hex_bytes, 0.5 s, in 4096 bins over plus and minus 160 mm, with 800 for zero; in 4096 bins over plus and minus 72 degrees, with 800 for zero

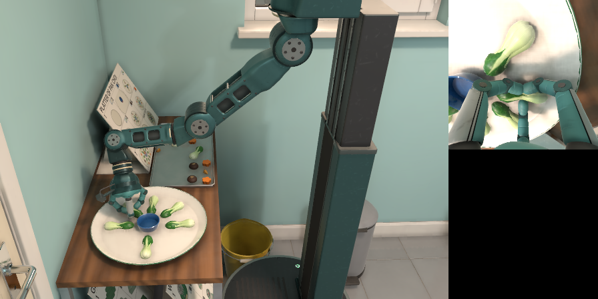R -297 928 1073, 0 100 0, -35 0 94, 13, tips 0 -8 136, 6 4 137, -26 15 137. Base. Camera 935, 0 54 84, 100 -1 0

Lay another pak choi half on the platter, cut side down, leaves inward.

7FE80380C800800800B398006CB81693B8BA8247C1826819800800800
